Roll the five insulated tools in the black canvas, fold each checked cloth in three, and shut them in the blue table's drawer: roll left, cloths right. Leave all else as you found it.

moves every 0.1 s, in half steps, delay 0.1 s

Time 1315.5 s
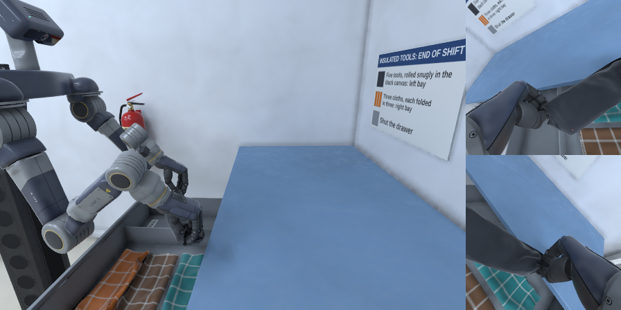C518 R467599389499600505595500531000t514538625i522550626m505549625r487547622l472549610e386595393 L449595443504599489405500469000t519456622i522442626m505453626r488453621l473451610e398584504

B498497507
B498497507
B498497506
B498497505
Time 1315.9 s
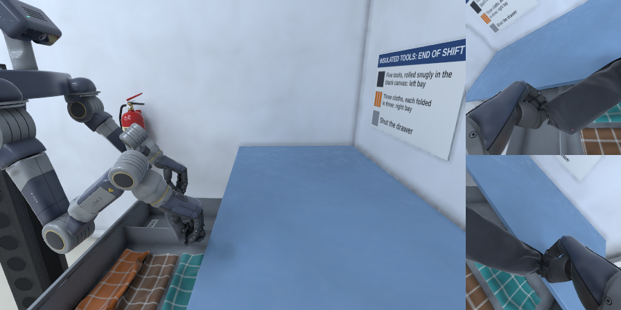C518 R467599391499600505594500533000t514538625i522550626m505549625r487547622l472549610e386595392 L448595444504599489406500467000t519456622i522442626m505453626r488453621l473451610e396584504

B498498505
B499498505
B499498504
B499498504
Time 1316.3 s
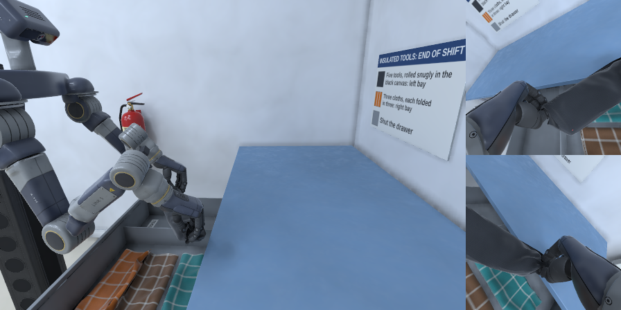C518 R467599392499600505594500534000t514538625i522550626m505549625r487547622l472549610e386595392 L448595445504599489406500466000t519456622i522442626m505453626r488453621l473451610e395584504

B499499503
B499499502
B499499502
hold
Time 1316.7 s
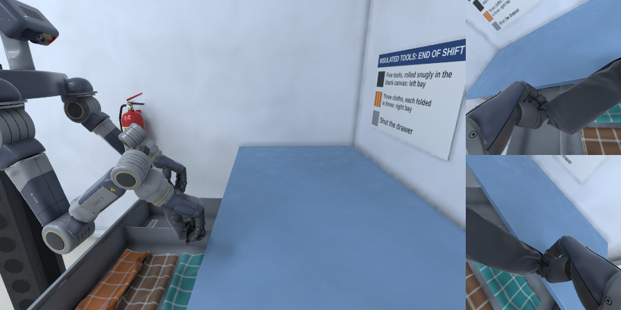C518 R467599392498600505594500535000t514538625i522550626m505549625r487547622l472549610e386595392 L448595445504599489406500465000t519456622i522442626m505453626r488453621l473451610e394584504

hold
B500499501
B499498504
B498497506
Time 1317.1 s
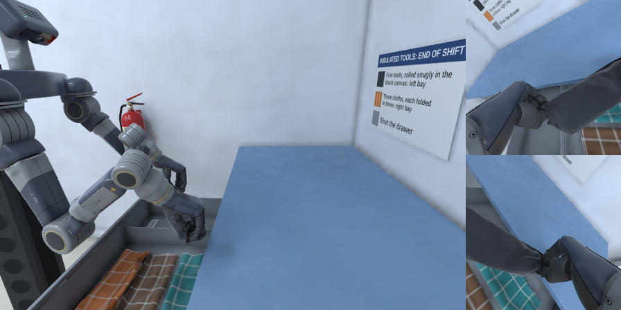C518 R468599393498600505594500535000t514538625i522550626m505549625r487547622l472549610e387595392 L448595445504599489406500465000t519456622i522442626m505453626r488453621l473451610e393584504

hold
hold
B500500501
hold
